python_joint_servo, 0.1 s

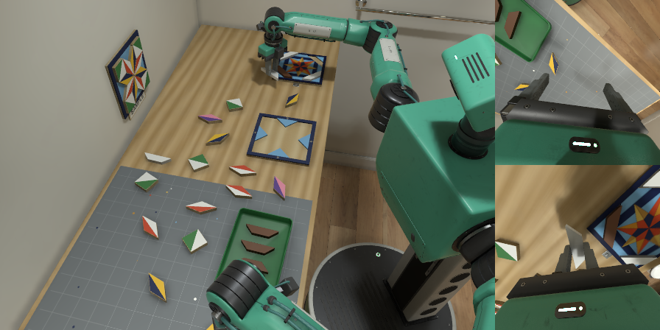R joints 98 114 -92 95 -92 95 43, 272 -763 69, 1 1 -100, -88 -48 -1, 24. L joints 110 42 -96 93 105 -97 51, 609 227 211, 0 0 -100, 0 100 0, 110. Torso joints 545. Base. Camera 645 460 975, -14 -64 -76, -97 22 -1
right.servo_j([1.712, 1.990, -1.606, 1.657, -1.610, 1.664, 0.742])
right.gripper.move(0.024)
left.servo_j([1.921, 0.732, -1.669, 1.624, 1.839, -1.694, 0.896])
left.gripper.move(0.110)
torso.move(0.545)
base.move(0.000, 0.000, 0.000)

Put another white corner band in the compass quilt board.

right.servo_j([1.697, 2.095, -1.581, 1.625, -1.617, 1.669, 0.640])
right.gripper.move(0.000)
left.servo_j([1.921, 0.732, -1.669, 1.624, 1.838, -1.693, 0.896])
